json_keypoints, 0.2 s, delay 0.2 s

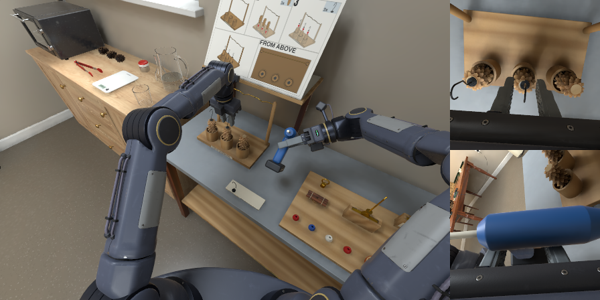R 520 -149 177, -2 87 -49, 60 -38 -70, 47. L 673 48 144, 17 -11 -98, -53 -85 0, 31. Base. Camera 53 6 650, 67 6 -74, 9 -100 0
{"right": {"points": [521.9, -254.2, 235.3, 499.9, -136.7, 200.4, 540.0, -162.0, 153.6]}, "left": {"points": [651.9, 60.8, 261.6, 659.4, 26.7, 144.0, 686.3, 69.4, 144.2]}, "base": [0.0, 0.0, 0.000]}

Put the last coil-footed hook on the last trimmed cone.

{"right": {"points": [521.9, -254.3, 235.7, 500.4, -137.1, 200.4, 539.6, -161.8, 154.6]}, "left": {"points": [643.4, 64.6, 298.5, 648.8, 29.4, 181.2, 677.9, 70.6, 181.0]}}
